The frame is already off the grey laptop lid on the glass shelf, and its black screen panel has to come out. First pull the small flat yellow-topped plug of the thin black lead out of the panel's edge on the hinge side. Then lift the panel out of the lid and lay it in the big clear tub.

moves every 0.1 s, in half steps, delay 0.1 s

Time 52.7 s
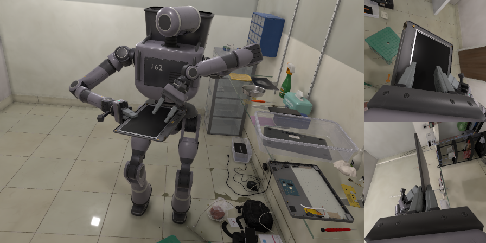C527 R465635511569490428511599497010e377644602 L490625498451579463413459528048e581566547

L507504499516510481500
L511504501517512477500
L513504501520512472500
L511504501522512471500
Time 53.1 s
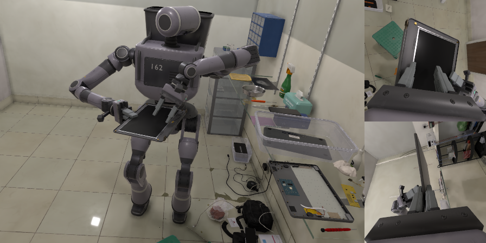C527 R465635511569491428511599497010e377644602 L492626498459588474410467530048e577567545

L511508501523512469500
L511508501522512471500
L507510499522510473500
L505510498521506474500
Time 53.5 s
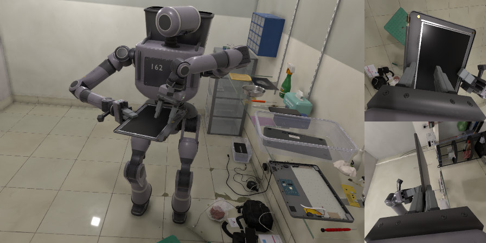C527 R465635511569491428511599497010e377644602 L494627498476597490408481533048e566568542

L505510498516504479500
L504508500511504485500
L504510502506502492500
L499516502
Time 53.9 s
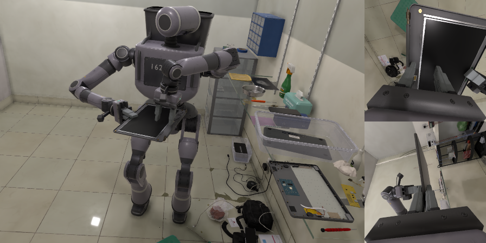C527 R465635511569490428511599497010e377644602 L495629498493600505407492536048e556571540

L500518500
L500516500
L498510499
L497508501
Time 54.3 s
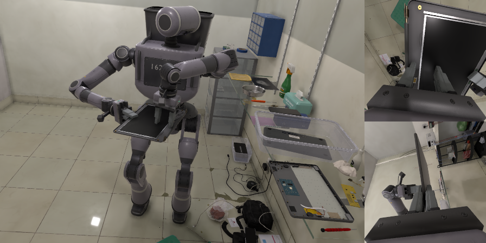C527 R465635511569491428510599497010e376643602 L495633498495600506407493536048e555572539

L495504502
L492502503
L489502506
L487502505
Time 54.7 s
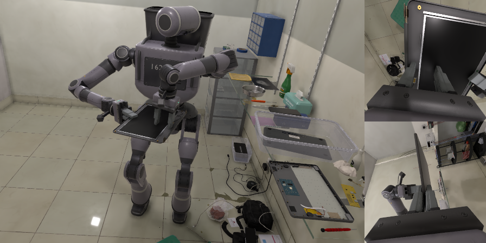C527 R465635511569492428510599498011e376643602 L494633498495600506407493536048e554572539

L487502505
L487500505
L489500506
L489500506
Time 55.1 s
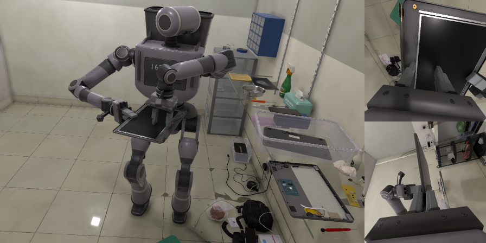C527 R464635511569492428510599498011e376643602 L492634499495600505407493536049e552573539

hold
hold
hold
L493498506
L493496506
